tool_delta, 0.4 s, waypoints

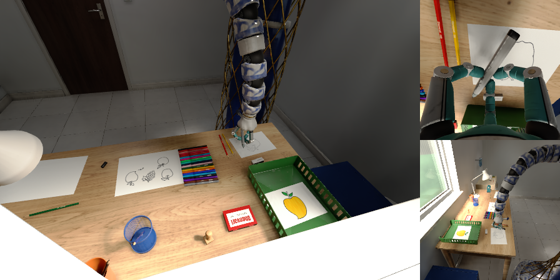R 198 643 705, 0 100 0, 100 0 -10, 16, tips 0 -19 132, 12 7 131, -12 8 131. Camera 686, 3 68 74, 100 -4 0

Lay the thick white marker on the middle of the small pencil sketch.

R527560532500500496485t500506497i500495498m500495498
